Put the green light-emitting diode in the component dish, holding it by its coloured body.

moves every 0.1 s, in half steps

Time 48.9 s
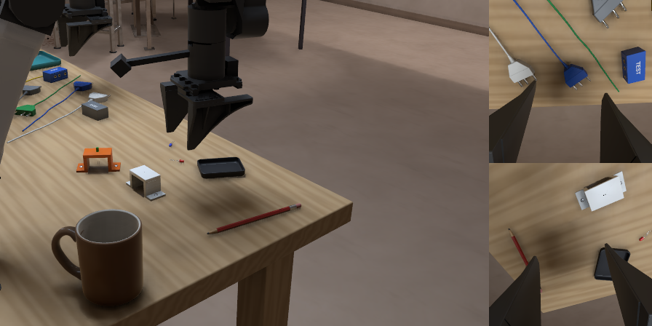C526 R479594458498600499447500585075 L400596584499600499447500585075

R500500500500500500486
R495500503500502502500
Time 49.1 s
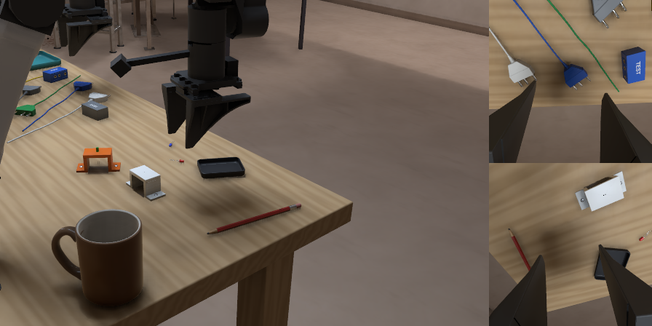C526 R478594458498600499447500585061 L400596584499600499447500585075

R486500510499506504485
R468500521497514508500
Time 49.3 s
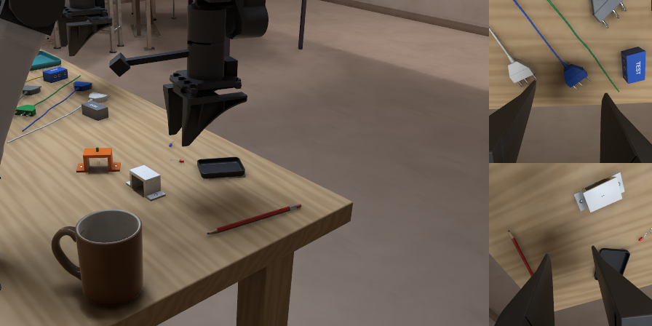C526 R477594459496600499449499586047 L400596584499600499447500585075

R450502536496520512486
R431504550495528517500
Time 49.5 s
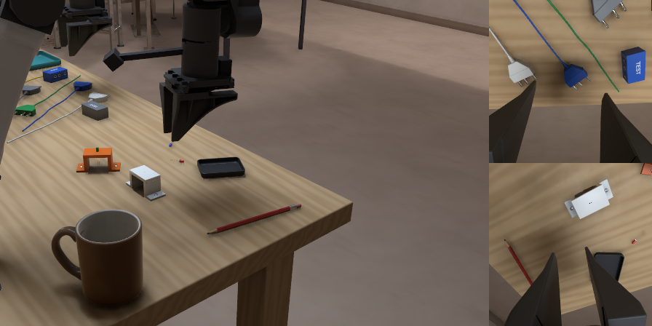C526 R473594462493600498454498589033 L400596584499600499447500585075

R418508558493534521486
R409512562492536523500
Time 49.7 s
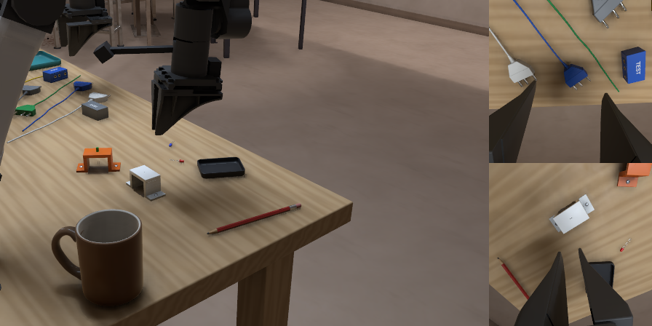C526 R466594468487599498464497593019 L400596584499600499447500585075

R404516566492538525500
R405520564492538525500
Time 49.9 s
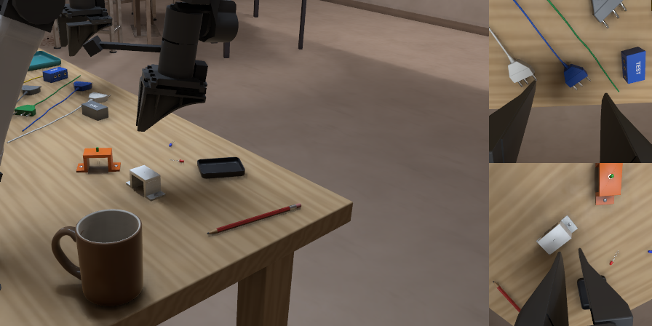C526 R458596473480598498474497597019 L400596584499600499447500585075

R409522560490536523500
R419524552491532521500
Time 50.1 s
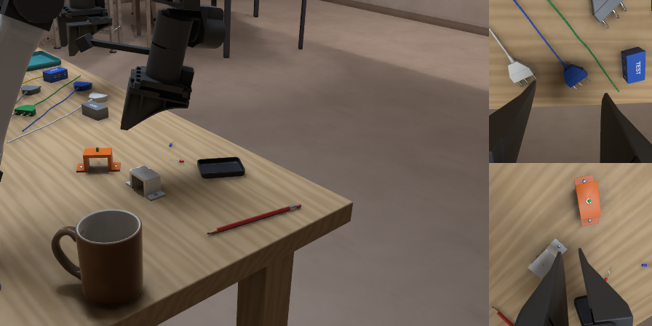C526 R450597478473596498485498599019 L400596584499600499447500585075

R430526545493526517500
R446528532496520512500
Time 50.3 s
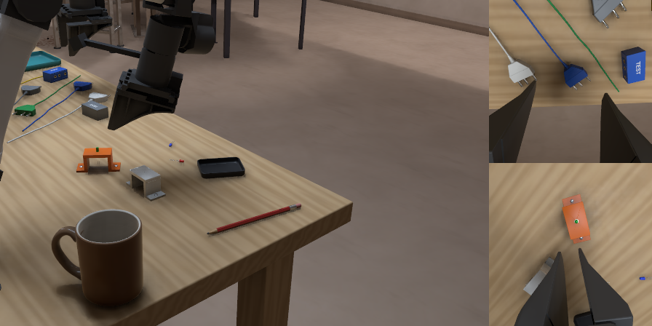C526 R445599482468595499492499600019 L400596584499600499447500585075

R462528520497512508500
R478520509
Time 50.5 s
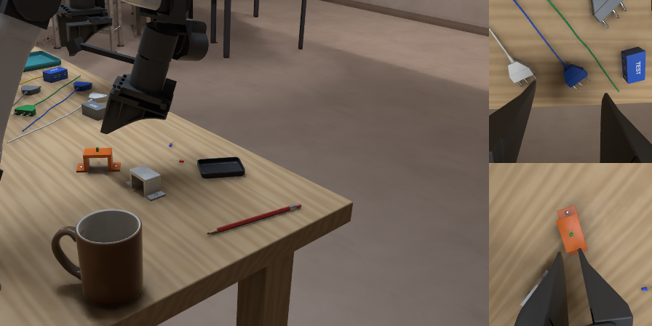C526 R442602484466594499496500600019 L400596584499600499447500585075

R489510504
hold
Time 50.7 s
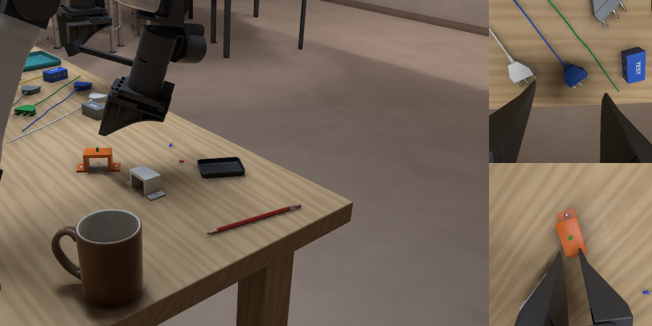C526 R441603484466594498496500600019 L400596584499600499447500585075

hold
R496500501
R492506501502500502500
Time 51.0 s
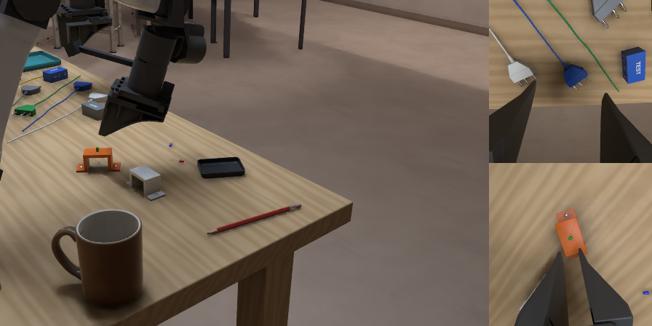C526 R441603484466594498496500600019 L400596584499600499447500585075

R488514502
R486522502502500502500
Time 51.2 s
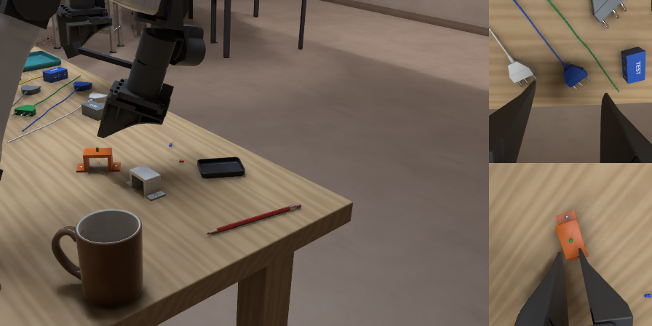C526 R440604484465594499496500600019 L400596584499600499447500585075

R486526502
R488526500
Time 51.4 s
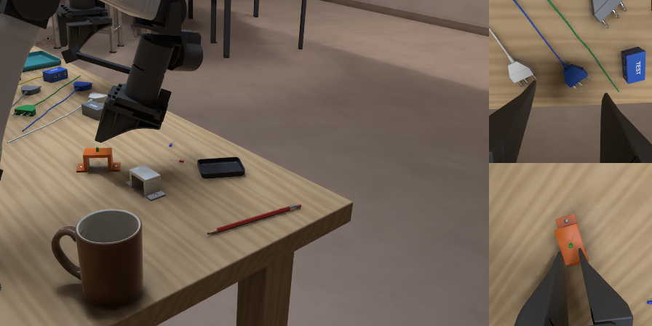C526 R439606484465594499496500600019 L400596584499600499447500585075

R490524500502498500500
R492520501
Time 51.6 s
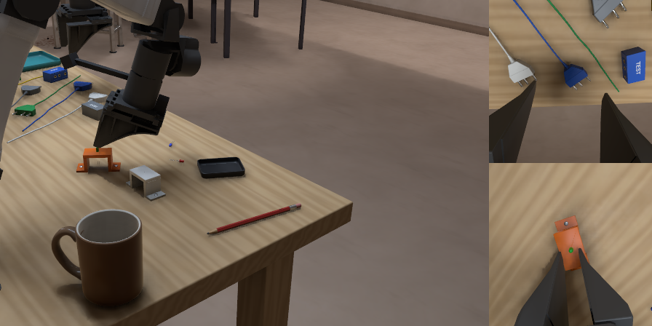C526 R438609484465594499496500600019 L400596584499600499447500585075

R492514501
R494512501
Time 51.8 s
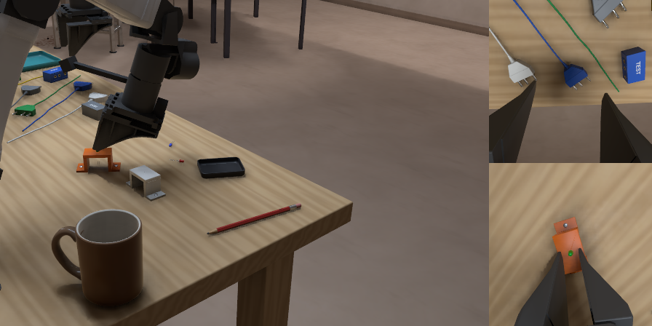C526 R438610484465594499495499600019 L400596584499600499447500585075

R494508501
hold
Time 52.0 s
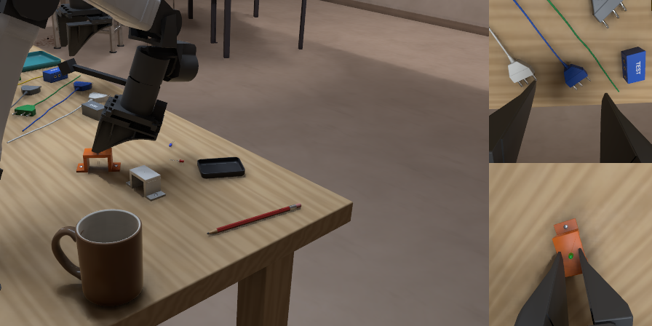C526 R438611484465594499495499600019 L400596584499600499447500585075

hold
R496502501500502502497
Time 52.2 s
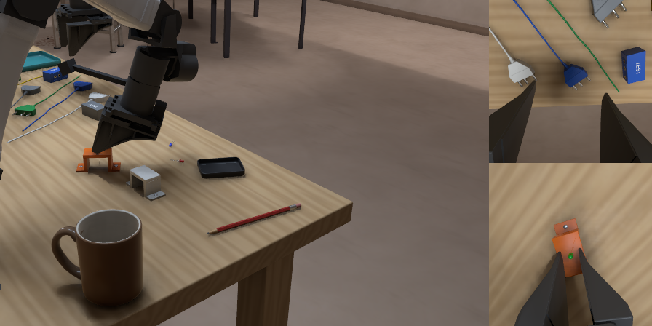C526 R438611484465594499495499600019 L400596584499600499447500585075

hold
R496502501500500500497
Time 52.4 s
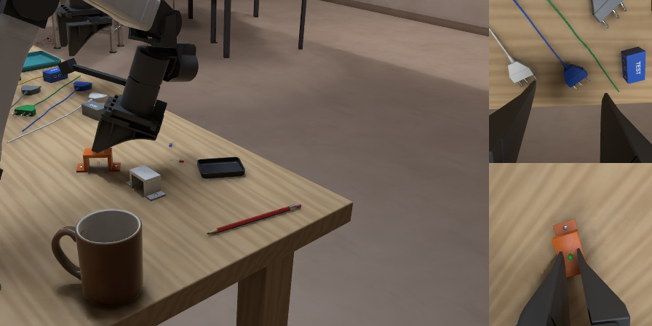C526 R438611484465594499495499600013 L400596584499600499447500585075

hold
R498502500500500502497
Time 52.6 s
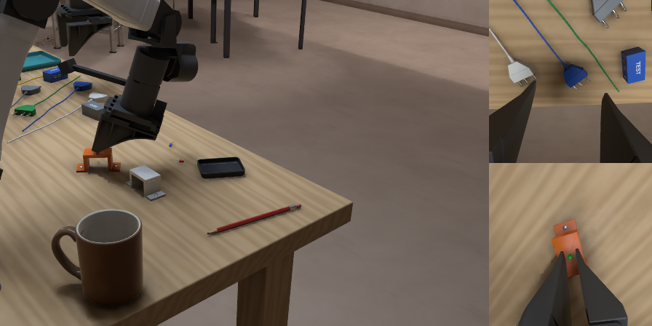C526 R438611484465594499495499600010 L400596584499600499447500585075

hold
R496502499500500500497
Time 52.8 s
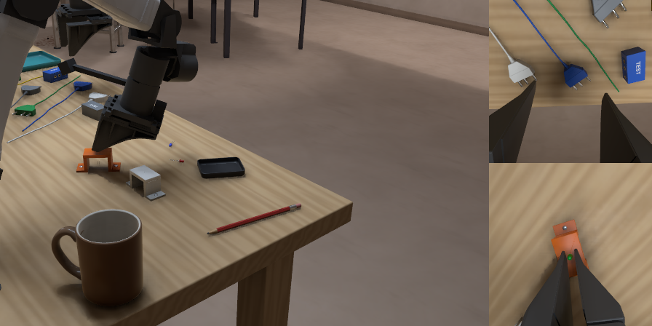C526 R437611484464593499495500600005 L400596584499600499447500585075

hold
R500502500500500500497
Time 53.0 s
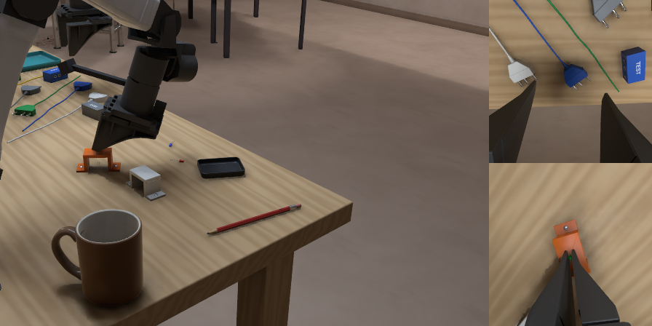C526 R437611484465594499495499600003 L400596584499600499447500585075

hold
R498500502
R499494504
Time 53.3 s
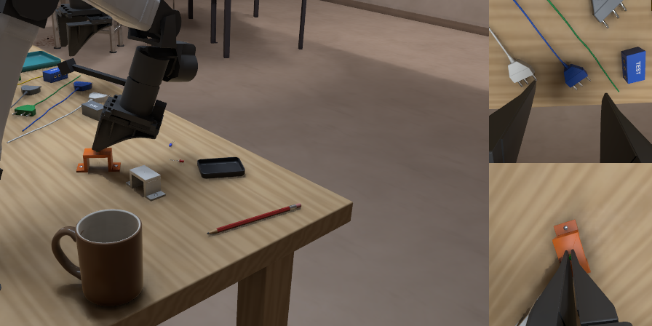C526 R437611484465594499495499600003 L400596584499600499447500585075

R501488504502500500500
R501480504502500500506
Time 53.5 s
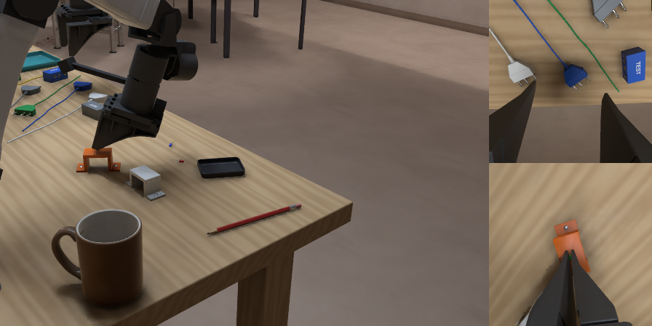C526 R438610484464593499495500600003 L400596584499600499447500585075

R499472506
R499462506
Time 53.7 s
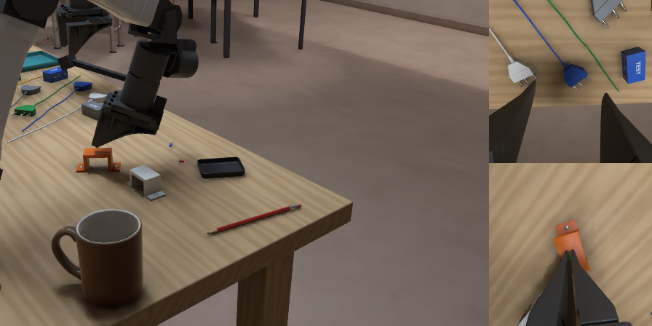C526 R437608484464593498495500600004 L400596584499600499447500585075

R501456504
R501460504
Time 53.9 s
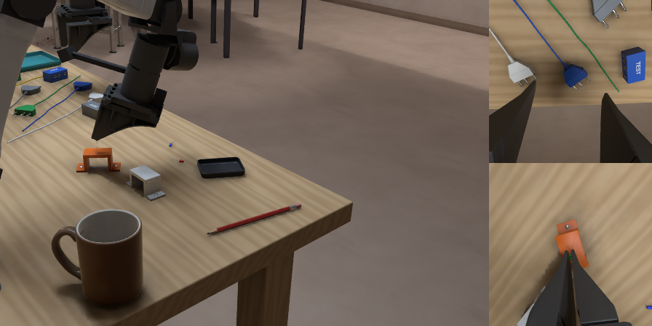C526 R438604484464593499495500600004 L400596584499600499447500585075

R497468504
R498480502
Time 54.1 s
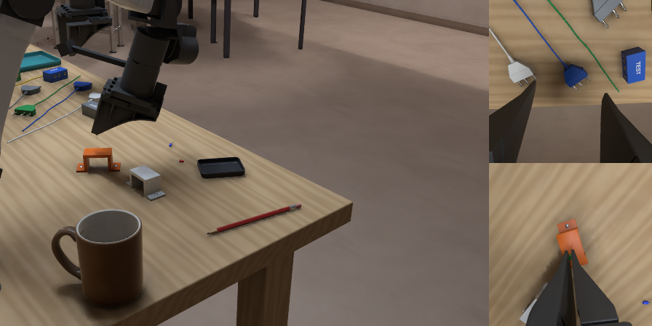C526 R438602484465594499495499600004 L400596584499600499447500585075

hold
hold
R497492504
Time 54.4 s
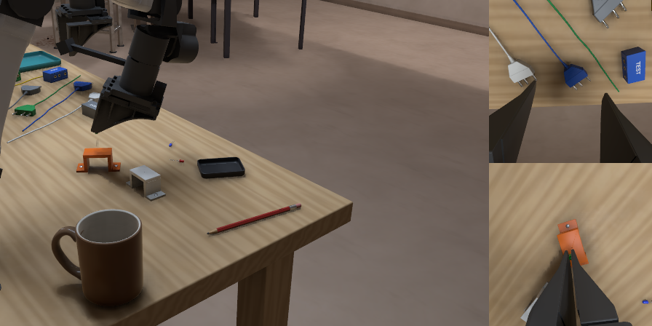C526 R438602484464593499495500600004 L400596584499600499447500585075

R499492504502500498500
R510494504503500494500
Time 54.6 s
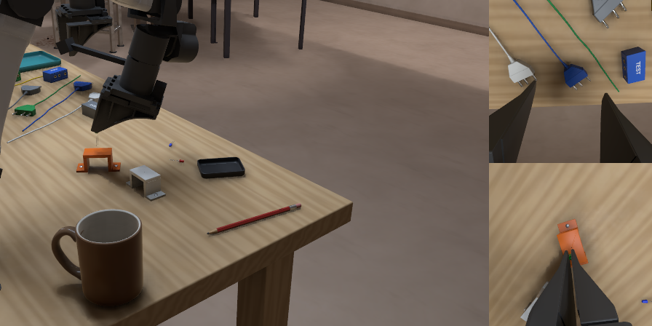C526 R438602484465594499495499600004 L400596584499600499447500585075

R522496503502500488500
R538498504503500478500
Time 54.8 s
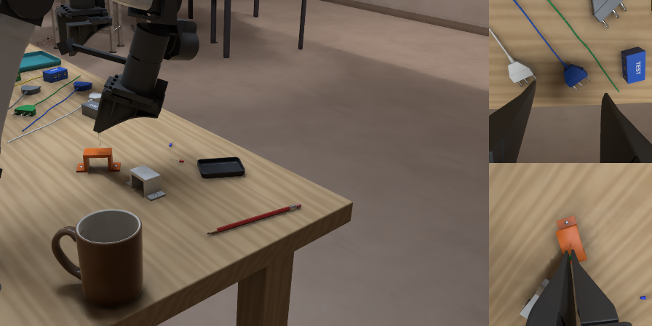C526 R440602484468595499495499600004 L400596584499600499447500585075

R552498504503500470500
R566500503504502462500
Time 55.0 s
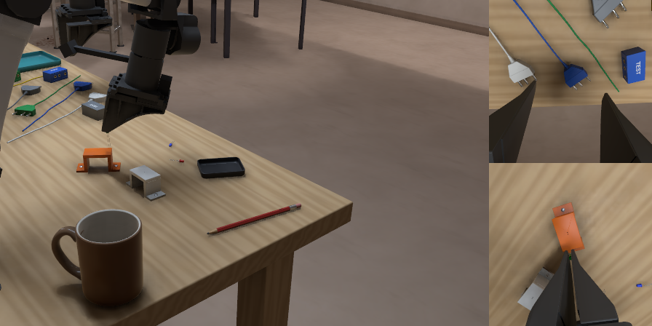C526 R444602484477597500495499600004 L400596584499600499447500585075

R577500502503502456500
R581502501503502454500
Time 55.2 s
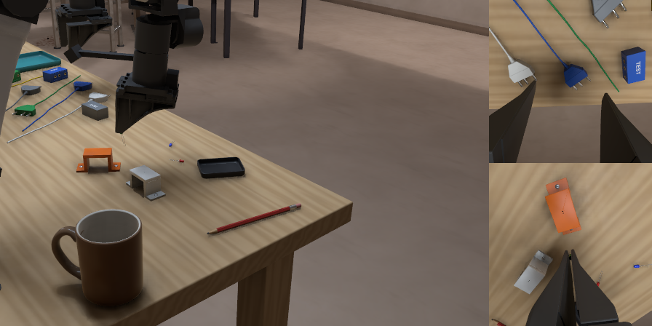C526 R451603484489599500495499600004 L400596584499600499447500585075

R581506501501500454500
R581508501501500454500
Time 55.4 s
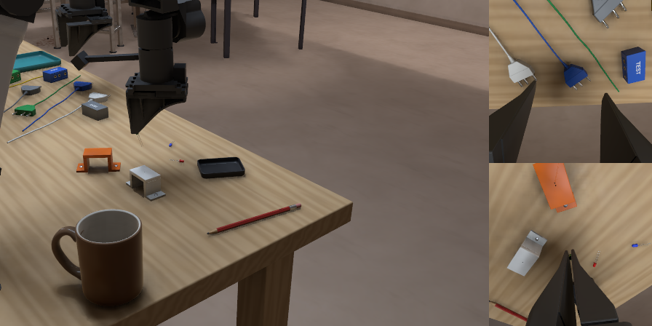C526 R458603485503600501495499600004 L400596584499600499447500585075

R579510501501500456500
R581510501501500454500
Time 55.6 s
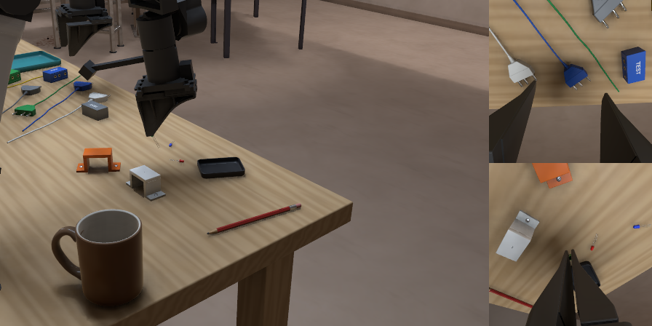C526 R464604485516599501495500600004 L400596584499600499447500585075

R581510501501500454500
R583510503501500454500
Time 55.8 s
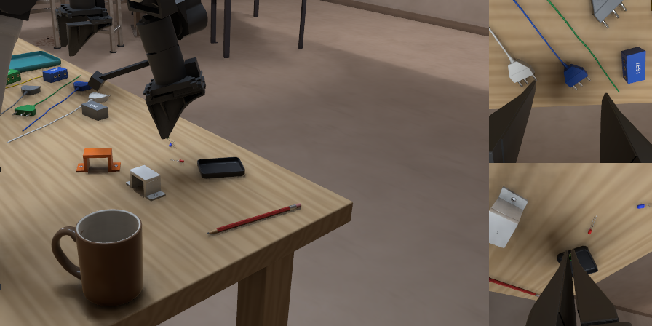C526 R471605485530596501495501600004 L400596584499600499447500585075

R583512503501500454500
R579516503503498456500
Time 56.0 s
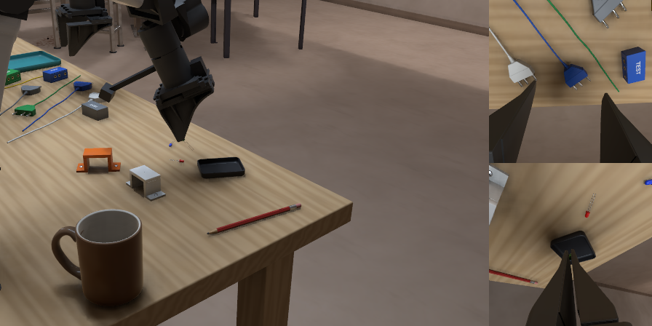C526 R478607485542591501495501600004 L400596584499600499447500585075

R573520500503498458500
R563526500502500464500
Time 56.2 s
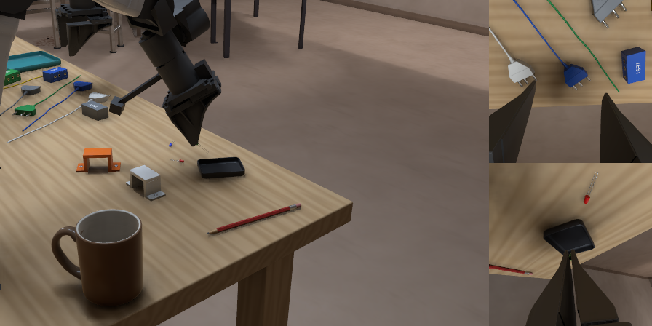C526 R484609485553585502494501600004 L400596584499600499447500585075

R553530500501500472500
R536530500499500480500
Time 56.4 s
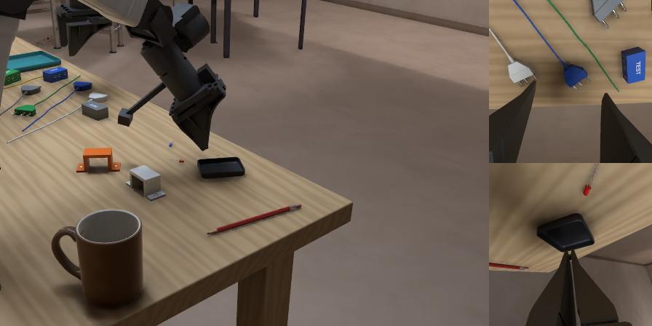C526 R488611486560580503494501600004 L400596584499600499447500585075

R523528498
R511524496
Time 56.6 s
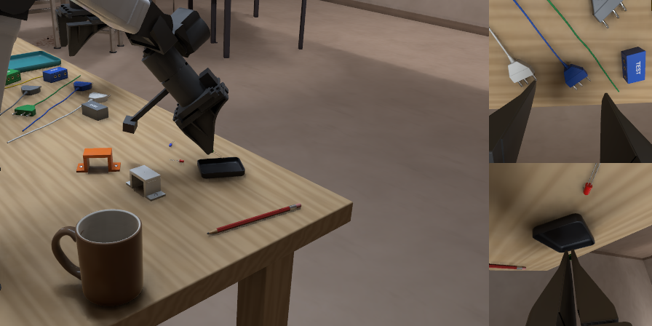C526 R490613486562578503494501600004 L400596584499600499447500585075

hold
hold
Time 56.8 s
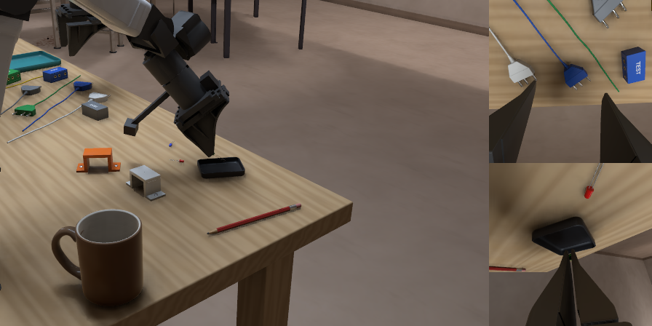C526 R490614486562578503494501600004 L400596584499600499447500585075

hold
R503510494
R505514493
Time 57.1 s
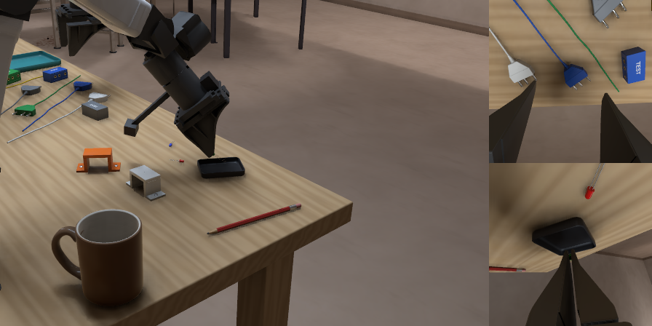C526 R490614486562578503494501600004 L400596584499600499447500585075

R507518493
R507520495
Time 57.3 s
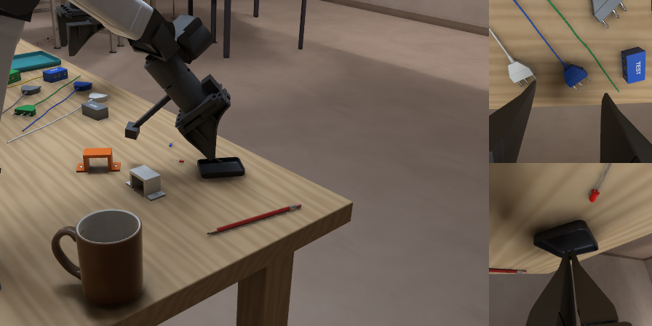C526 R491615485562578502495501600004 L400596584499600499447500585075

R505518497
R502514498
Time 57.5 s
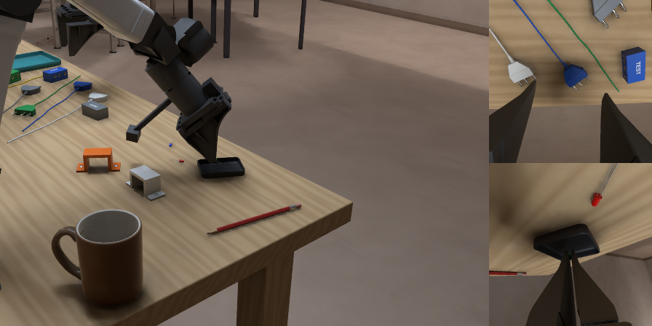C526 R491617485562578502495501600004 L400596584499600499447500585075

hold
hold
hold
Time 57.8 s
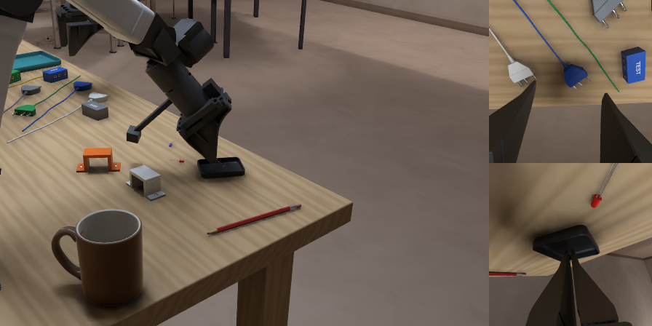C526 R491617485562578502495501600004 L400596584499600499447500585075

R501506496500500502517
hold
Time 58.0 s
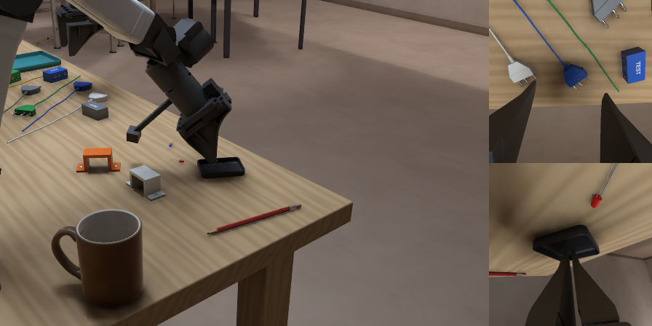C526 R491617485562578503495501600015 L400596584499600499447500585075

hold
hold
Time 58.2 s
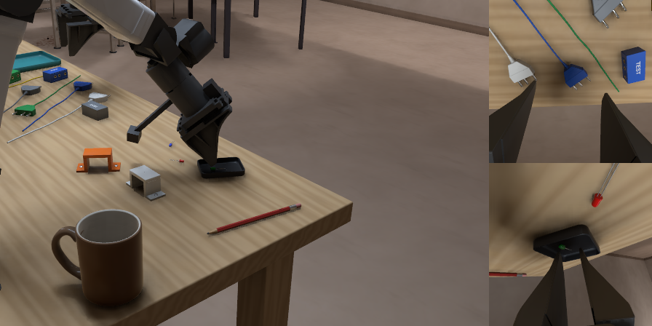C526 R492617485562578503495501600021 L400596584499600499447500585075

R498498498500500502514
R498484500501500504500
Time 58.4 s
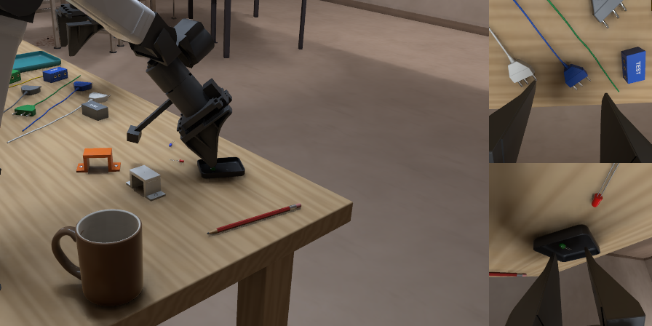C526 R492617485562578503495501600035 L400596584499600499447500585075

R492466501500500510513
R487444504502502514500
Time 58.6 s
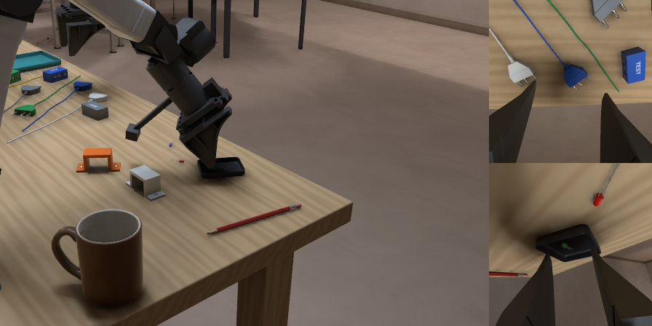C526 R491616485560580502495501600048 L400596584499600499447500585075

R481428505502502523514
R473418502501502529500
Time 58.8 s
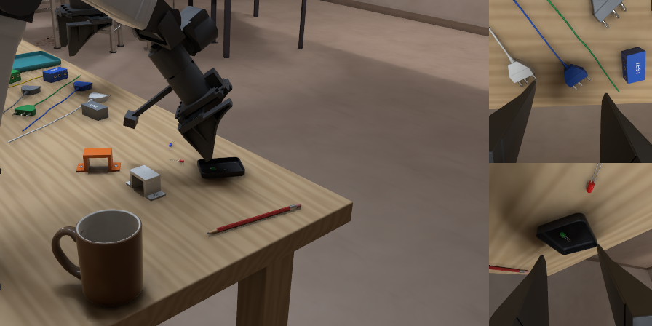C526 R489611485555584502495501600062 L400596584499600499447500585075

R472416498499500530513
R472424496499500528500
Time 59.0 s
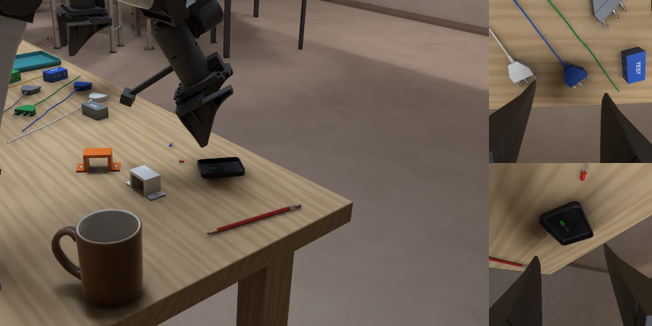C526 R487605485549587502495500600072 L400596584499600499447500585075

R476442496498502524500
R482460497499502518500
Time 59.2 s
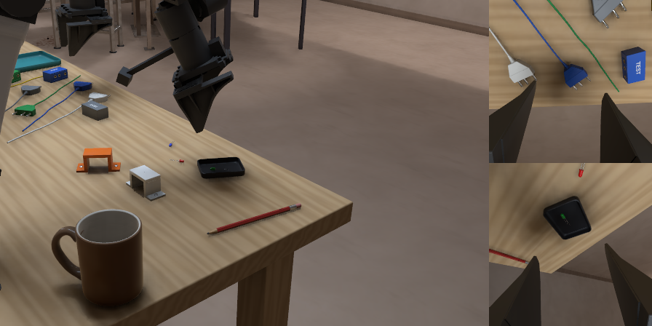C526 R485597485541591502495500600075 L400596584499600499447500585075

R490476498498500512500
hold
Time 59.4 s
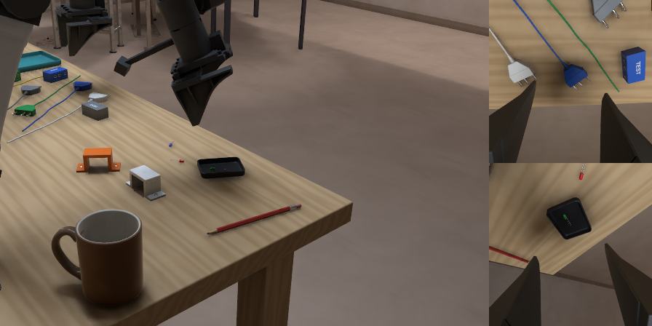C526 R484595485537593502495500600075 L400596584499600499447500585075

hold
hold
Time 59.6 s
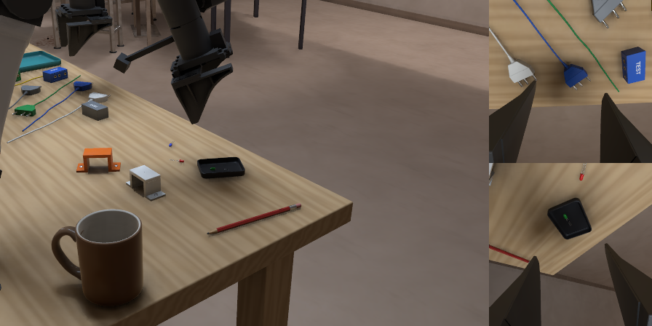C526 R483594485536593501495500600075 L400596584499600499447500585075

hold
hold
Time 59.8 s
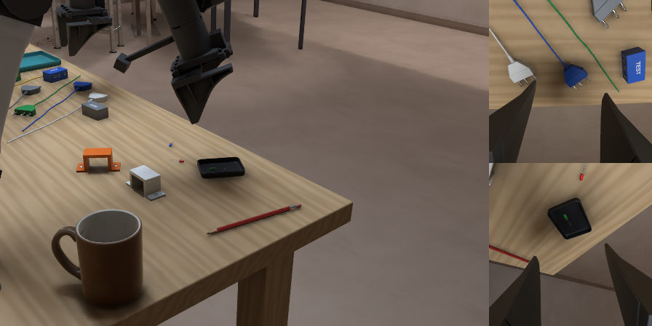C526 R483594485536593501495500600075 L400596584499600499447500585075

hold
hold
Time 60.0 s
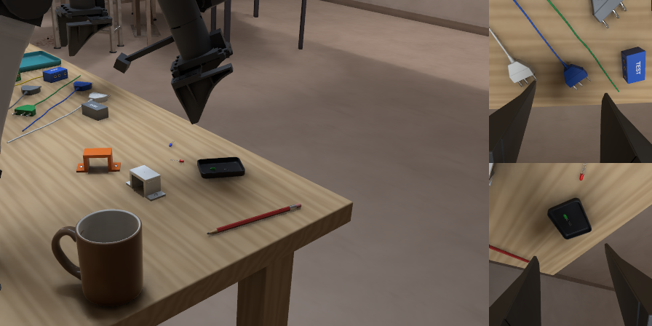C526 R483594485536593501495500600075 L400596584499600499447500585075

hold
hold
